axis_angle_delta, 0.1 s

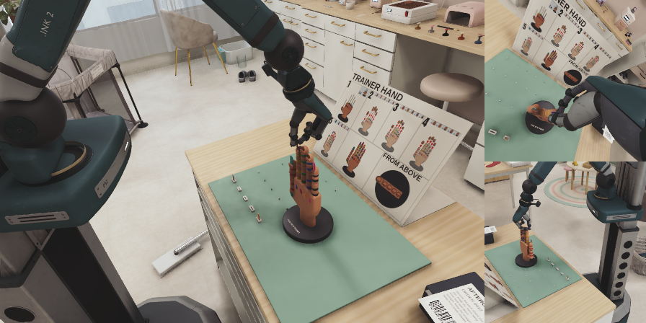R 559 133 255, -30 -7 -95, 92 22 -31, 0, tips 26 27 125, 21 41 116, 5 40 64. Base. Camera 465 -512 685, -7 81 -58, 99 0 -12

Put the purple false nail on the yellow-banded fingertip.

position: 0.0 0.0 0.0; rotation: -0.93 -0.20 -0.30 0.2; gripper: 0.2; thumb: 0.0 -0.5 0.0; index: 0.0 0.1 0.1; middle: 0.0 0.0 0.0
base: 0.0 0.0 0.0
